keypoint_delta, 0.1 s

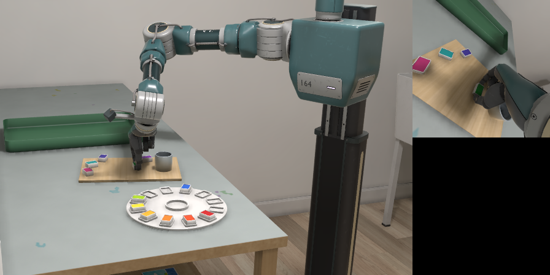R -180 575 1578, 0 100 0, -28 0 96, 15, tips 15 26 124, 15 69 125, 7 44 69, -10 41 61, -21 40 55. Base. Camera 601, 1 30 95, 100 -3 0

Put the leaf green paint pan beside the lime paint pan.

R500496500495501514504501486t501505499i500495499m500500500r500500500l500500500 B500500500
